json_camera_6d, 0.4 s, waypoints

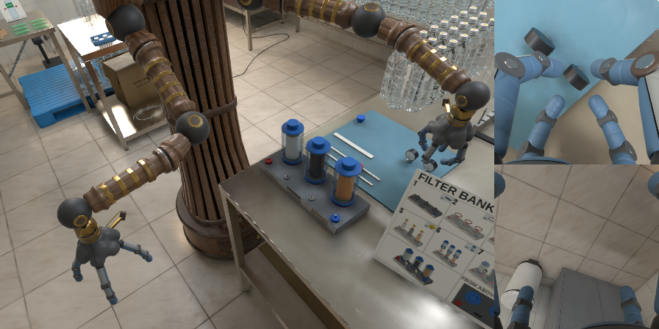R -426 330 1055, 8 72 69, 26 65 -71, 195, tips 0 -110 179, 109 0 179, 0 109 179, -109 0 179. L 657 -38 1152, 11 54 83, 80 -54 25, 52, tips 0 36 179, 35 0 178, 0 -36 179, -36 0 179. Base. Camera 924, -8 -72 -69
{"right": {"position": [-0.426, 0.330, 1.055], "rotation": [0.961, -0.241, 0.137, 0.265, 0.650, -0.712], "gripper": 0.195, "thumb": [0.000, -0.110, 0.179], "index": [0.109, 0.000, 0.179], "middle": [0.000, 0.109, 0.179], "ring": [-0.109, 0.000, 0.179]}, "left": {"position": [0.657, -0.038, 1.152], "rotation": [-0.587, -0.642, 0.494, 0.803, -0.542, 0.249], "gripper": 0.052, "thumb": [0.000, 0.036, 0.179], "index": [0.035, 0.000, 0.178], "middle": [0.000, -0.036, 0.179], "ring": [-0.036, 0.000, 0.179]}, "base": [0.000, 0.000, 0.000]}

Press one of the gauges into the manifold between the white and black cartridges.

{"right": {"position": [-0.427, 0.330, 1.056], "rotation": [0.961, -0.242, 0.136, 0.264, 0.650, -0.712], "gripper": 0.195, "thumb": [0.000, -0.110, 0.179], "index": [0.109, 0.000, 0.179], "middle": [0.000, 0.109, 0.179], "ring": [-0.109, 0.000, 0.179]}, "left": {"position": [0.658, -0.035, 1.154], "rotation": [-0.583, -0.640, 0.500, 0.804, -0.545, 0.240], "gripper": 0.051, "thumb": [0.000, 0.034, 0.178], "index": [0.036, -0.001, 0.179], "middle": [0.000, -0.035, 0.179], "ring": [-0.036, 0.001, 0.179]}, "base": [0.000, 0.000, 0.000]}
